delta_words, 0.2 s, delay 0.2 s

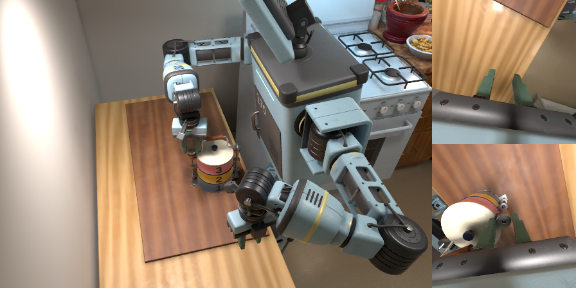R -81 904 923, 1 100 0, -100 1 2, 31. L 89 836 521, 1 100 0, 92 -1 39, 35. Base. Camera 1097, 0 69 72, 100 0 0

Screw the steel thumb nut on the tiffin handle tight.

R right 0 ccw 51 L right 0 tipaway 0
